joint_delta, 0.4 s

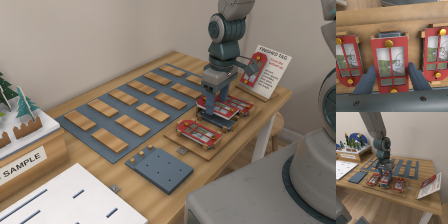R joints 14 33 5 129 -8 18 -22, 440 -65 59, 1 0 -100, -34 94 0, 57. Torso joints 560. Base. Camera -57 378 496, 71 -40 -58, -49 -87 1

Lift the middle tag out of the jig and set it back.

R490473513453511575508497 B500500500
